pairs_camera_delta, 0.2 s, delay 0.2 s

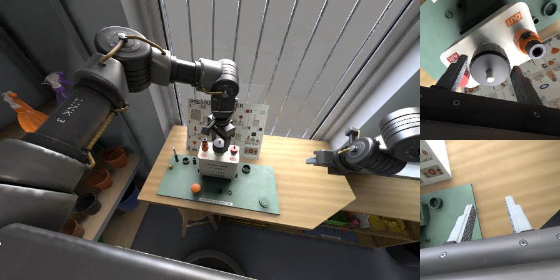R 397 82 545, 8 22 97, 99 12 -11, 48. L 41 15 623, 0 68 73, -59 -59 55, 69. Base. Camera 687, 0 -68 -73

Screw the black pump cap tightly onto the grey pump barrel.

R: position x=+0 y=+0 z=+0 | L: position x=+0 y=+0 z=+0 rotation rx=-0.1 ry=+0.4 rz=+0.5 grip=-19 | base forward=+0 left=+0 turn_left=+0.0
